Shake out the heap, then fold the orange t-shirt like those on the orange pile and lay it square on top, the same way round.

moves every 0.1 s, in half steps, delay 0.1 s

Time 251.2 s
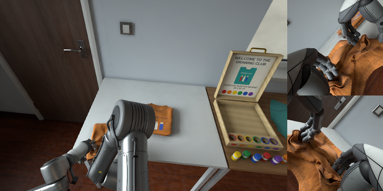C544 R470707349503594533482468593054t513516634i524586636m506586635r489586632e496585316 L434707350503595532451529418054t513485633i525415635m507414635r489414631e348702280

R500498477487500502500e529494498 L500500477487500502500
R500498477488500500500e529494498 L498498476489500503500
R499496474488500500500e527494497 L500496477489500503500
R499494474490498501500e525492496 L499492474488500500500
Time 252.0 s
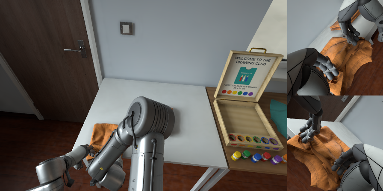C544 R469705339502598517482483597054t513516634i524586636m506586635r489586632e508581314 L433705340502599517450515415054t513485633i525415635m507414635r489414631e349702282

R500464500495500501500e532474484 L501464498493500500500
R502464501495500501500e533476483 L500464500
R502464501e533478483 L502464501496500500500
R501464503496500500500e522474483 L503464502496500500500
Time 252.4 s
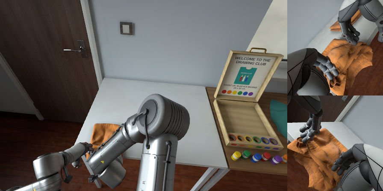C544 R469697338501599512483488598054t513516634i524586636m506586635r489586632e517575310 L433697340501599512450511414054t513485633i525415635m507414635r489414631e352699288

R501466503496500500500e508468482 L501464503496500502500
R499470502e503470483 L499468502496500502500
R500476500497500501500e501476487 L499476502
R502480501e500482488 L502480501
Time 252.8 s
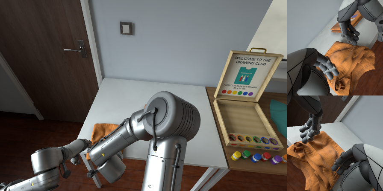C544 R469691339501599510482490598054t513516634i524586636m506586635r489586632e518569307 L434691340501600509450508414054t513485633i525415635m507414635r489414631e355696294

R502488501 L502488501
hold
R501498498 L501496498
R501498498
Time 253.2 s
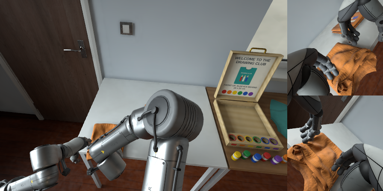C544 R469689340501600509482491598054t513516634i524586636m506586635r489586632e518567306 L434689341501600509450508414054t513485633i525415635m507414635r489414631e355695295

hold
hold
B506498500
B517495499
